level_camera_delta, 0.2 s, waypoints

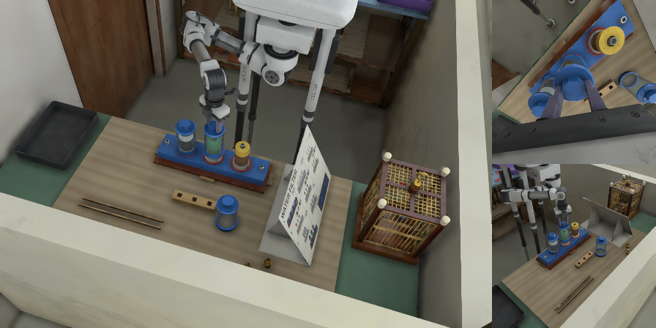R -36 1189 1059, 0 100 0, 69 -1 -72, 41. Base. Camera 1446, 5 80 60, 100 -7 0

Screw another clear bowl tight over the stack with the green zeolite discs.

R500517500500500500495 B500500500
